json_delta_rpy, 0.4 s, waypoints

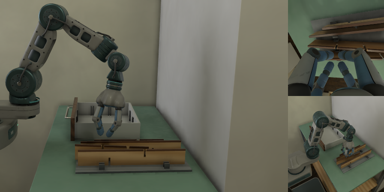R 528 -114 125, -18 -14 -97, 61 -80 0, 23, tips 0 -21 157, 21 0 158, 0 21 158, -21 0 158. Base. Camera 458 -1454 534, 15 97 -20, 99 -15 4

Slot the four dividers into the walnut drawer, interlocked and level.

{"arm": {"position": {"x": 20.6, "y": 3.9, "z": -31.3}, "rotation": {"roll": -0.1, "pitch": -0.1, "yaw": -0.1}, "grip": 0.16, "thumb": {"thumb_x": 0.0, "thumb_y": -1.0, "thumb_z": 0.0}, "index": {"index_x": 1.0, "index_y": 0.0, "index_z": 0.0}, "middle": {"middle_x": 0.0, "middle_y": 2.0, "middle_z": 0.0}, "ring": {"ring_x": -1.0, "ring_y": 0.0, "ring_z": 0.0}}, "base": {"forward": 0.3, "left": 0.0, "turn_left": 0.0}}
